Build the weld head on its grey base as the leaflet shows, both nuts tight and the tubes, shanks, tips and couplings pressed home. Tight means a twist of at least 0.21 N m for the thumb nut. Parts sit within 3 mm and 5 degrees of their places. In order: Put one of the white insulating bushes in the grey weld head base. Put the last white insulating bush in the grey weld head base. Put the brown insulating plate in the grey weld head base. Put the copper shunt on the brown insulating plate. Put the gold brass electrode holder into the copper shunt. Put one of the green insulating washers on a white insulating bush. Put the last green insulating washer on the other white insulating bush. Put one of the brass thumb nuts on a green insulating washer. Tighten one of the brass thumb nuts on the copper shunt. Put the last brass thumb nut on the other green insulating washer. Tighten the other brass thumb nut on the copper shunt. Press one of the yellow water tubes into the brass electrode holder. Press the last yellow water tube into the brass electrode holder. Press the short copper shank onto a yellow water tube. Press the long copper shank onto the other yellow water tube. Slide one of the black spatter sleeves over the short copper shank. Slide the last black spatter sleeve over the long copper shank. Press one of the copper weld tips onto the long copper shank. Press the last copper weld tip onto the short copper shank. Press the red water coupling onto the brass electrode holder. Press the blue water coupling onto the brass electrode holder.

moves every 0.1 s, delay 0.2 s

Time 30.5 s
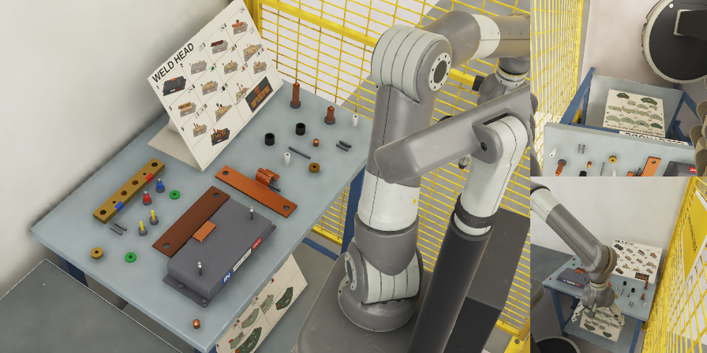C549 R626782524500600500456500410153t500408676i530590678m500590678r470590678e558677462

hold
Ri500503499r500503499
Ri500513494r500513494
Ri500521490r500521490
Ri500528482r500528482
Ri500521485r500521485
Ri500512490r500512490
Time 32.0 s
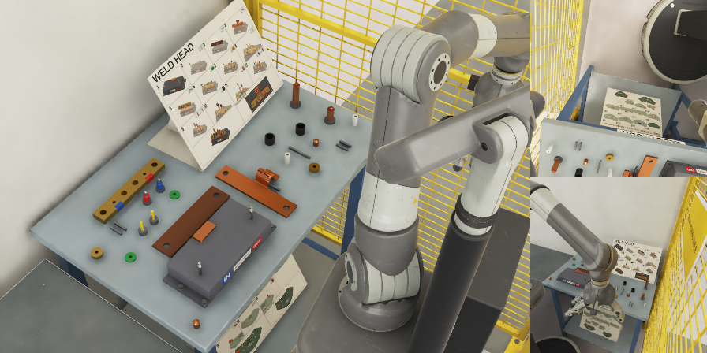C549 R621782527500600500462500408138t500418676i530625657m500579679r470625657e557677461

R458502520499485500500t500507500m500489500
R455503522499484501500t500507500m500488500
R455504522499483501500t500507500m500488500
R454506522499483500500t500507500m500488500
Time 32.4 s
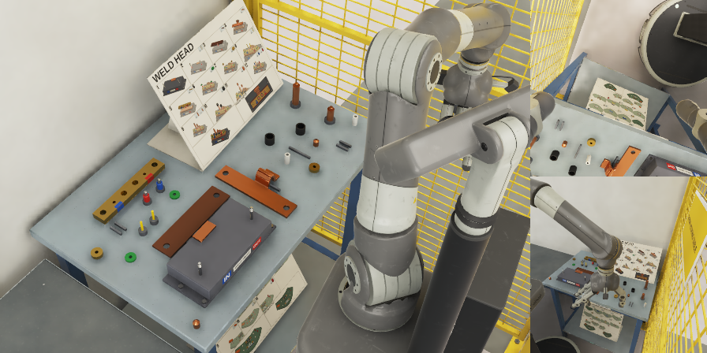C549 R603783535500600498483498401117t500426676i530625657m500566678r470625657e553677460

R454507521499483500500t500508500m500488500
R455508521499483501500t500508500m500488500
R456510521500483501500t500509500m500488500
R456512521500484500500t500509500m500488500
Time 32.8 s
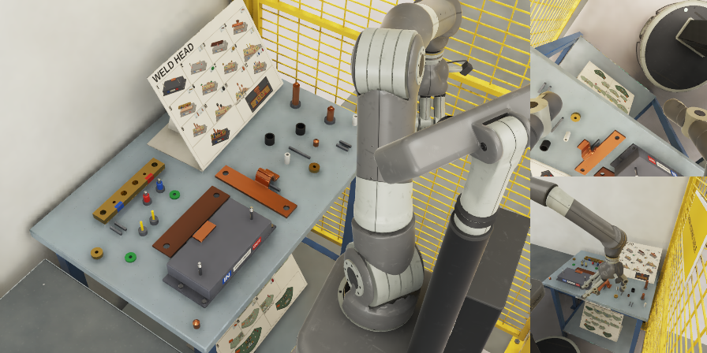C549 R583786545501600496510496401095t500434676i530625657m500552678r470625657e548678464

R455514520499484500500t500510500m500488500
R455515520499484500500t500510500m500488500e488509516
R457517520500484500500t500510500m500488500
R459519520500485500500t500510500m500488500
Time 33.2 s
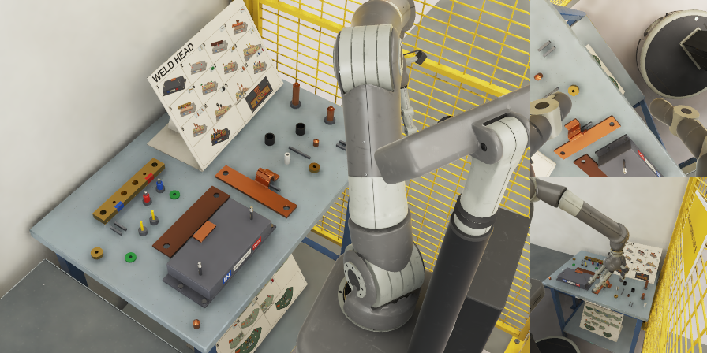C549 R563792554502600495535494407071t500444676i530625657m500538678r470625657e541682470

R459521519500485500500t500511500m500495500
R459523519500485501500t500512500m500495500
R461525518500485501500t500512500
R463528518500486500500t500513500
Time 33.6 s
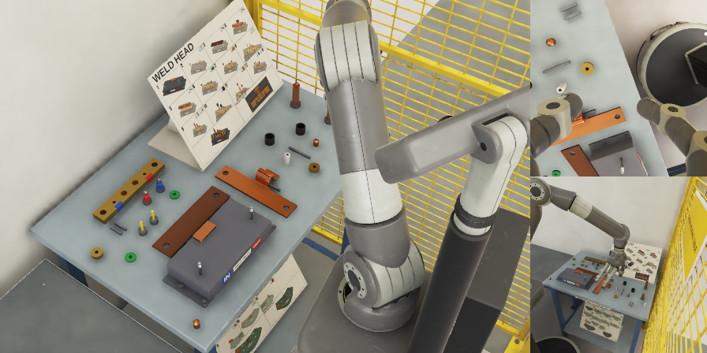C549 R544802563504600494556493418050t500455676i530625657m500528678r470625657e534688479

R464531517500487500500t500513499
R466534516501488500500t500504498i500499500m500493498r500499500
R470537514501489500500t500511496i500497503m500481493r500497503
R474540512501490500500t500503499i500500499m500496499r500500499e489523520
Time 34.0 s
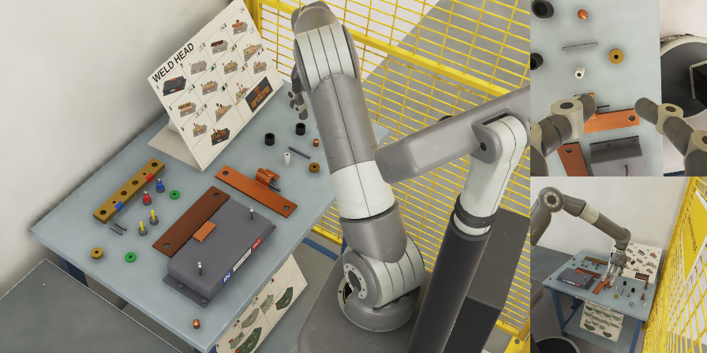C549 R528816571506600494572492431034t500468676i530624657m500525678r470624657e526698489

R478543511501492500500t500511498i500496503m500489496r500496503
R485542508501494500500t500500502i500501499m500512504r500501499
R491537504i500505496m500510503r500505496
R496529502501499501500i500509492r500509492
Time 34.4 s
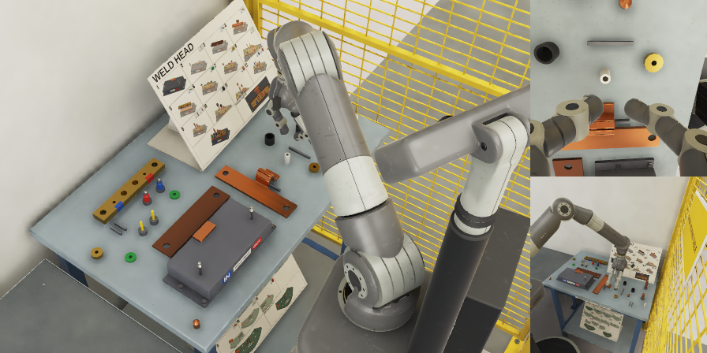C549 R518834576507600495581491442016t500475674i530618663m500514674r470618663e520710498

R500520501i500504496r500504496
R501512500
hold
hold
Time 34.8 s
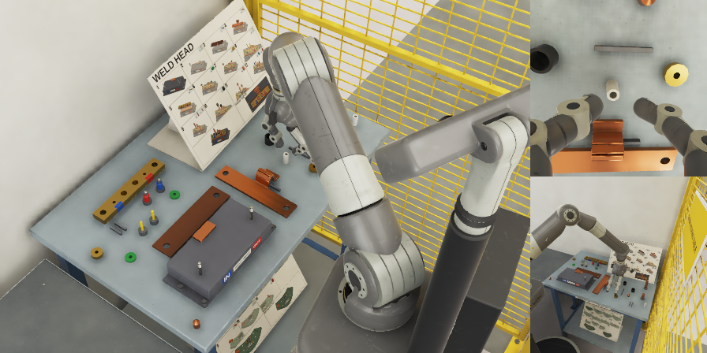C549 R517844576506600495581492442030t500473676i530624657m500525678r470624657e519715501

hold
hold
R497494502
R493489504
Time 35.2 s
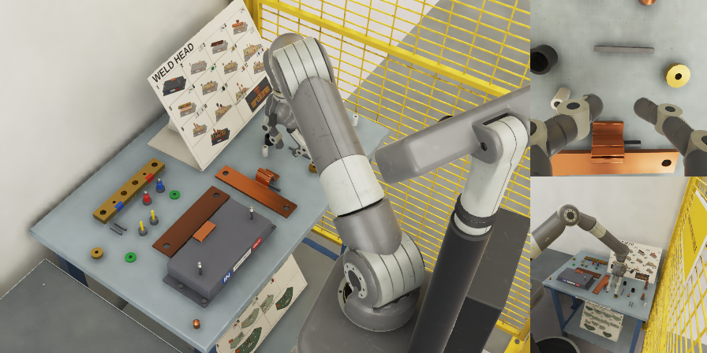C549 R517844576506600496581492442030t500472676i530624657m500525678r470624657e519715501

R484488507
R476492511
R472499513500499499500
R474506512
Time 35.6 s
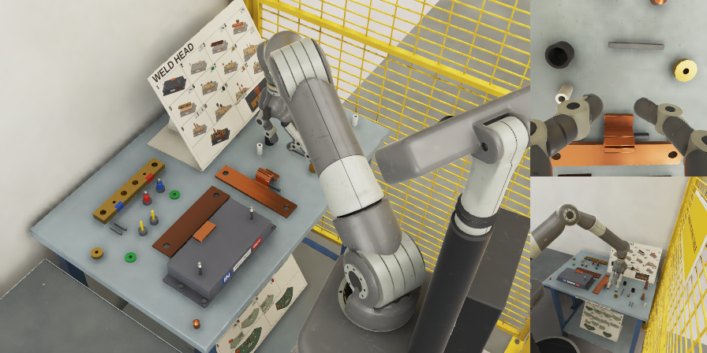C549 R510840580506600496581493442030t500472676i530624657m500525678r470624657e516716501

R483510508
R492511504500500501500
R497507501
hold
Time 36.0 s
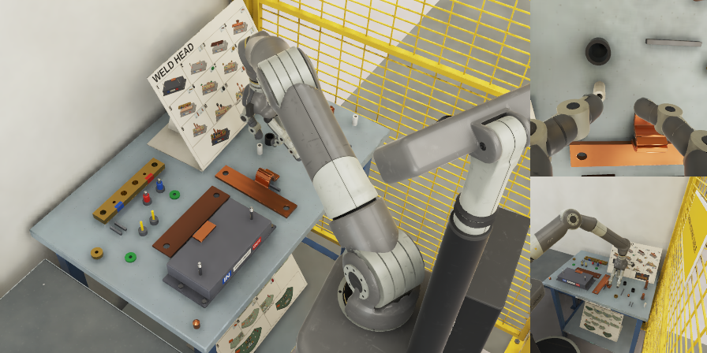C549 R502844583507600495582492443030t500472676i530624657m500525678r470624657e512723504

hold
hold
R496496502
R492493503
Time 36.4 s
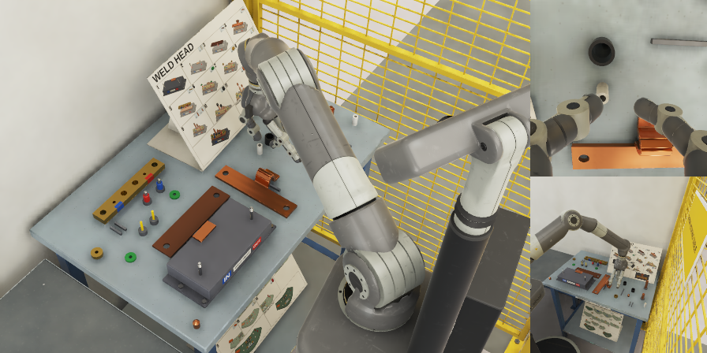C549 R502844584507600495582492443030t500472676i530624657m500525678r470624657e512723504

R491498503
R493505503
R496506502
hold
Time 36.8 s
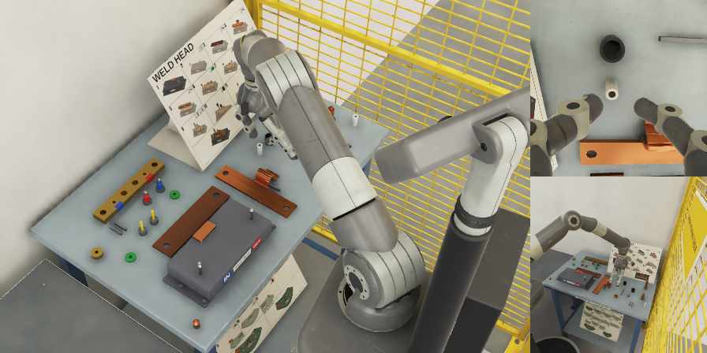C549 R499844585507600495582492443030t500472676i530624657m500525678r470624657e511725504

hold
hold
R500504499
R500509499e502503503
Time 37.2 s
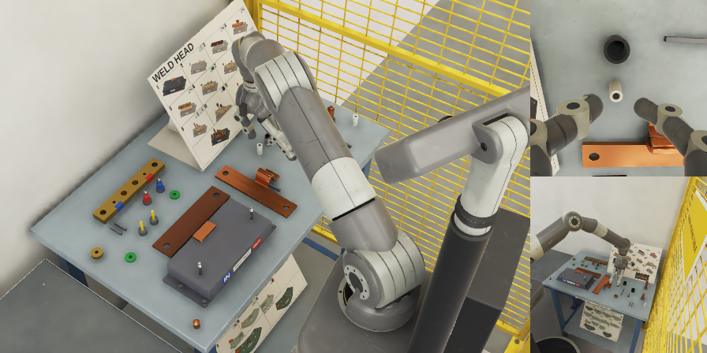C549 R498844585507600496582492443030t500472676i530624657m500525678r470624657e511726504

R500515500e502508506
R501519501
R500516500
R500508500
